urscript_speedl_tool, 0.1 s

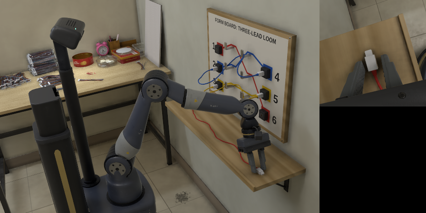R 288 826 1066, 13 92 -36, -93 -2 -37, 30. Base. Camera 844, -4 45 89, 100 9 0

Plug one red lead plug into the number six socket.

speedl(in_tool([0.000, 0.000, 0.000, 0.00, 0.00, 0.00]), a=5)
rq_move(185)
set_base([0.000, 0.000, 0.00])
